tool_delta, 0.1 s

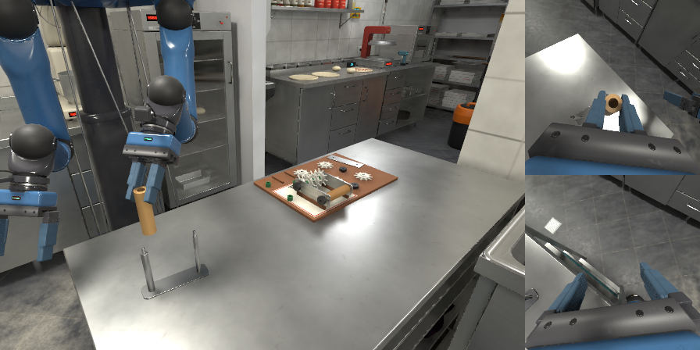R -480 412 471, -5 85 -53, -100 0 9, 94. L -231 299 504, -13 73 -67, -98 0 19, 26. Base. Camera 509, 0 45 89, 100 -1 0

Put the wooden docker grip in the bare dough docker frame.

R500500500 L507498507500500500494 B500500500
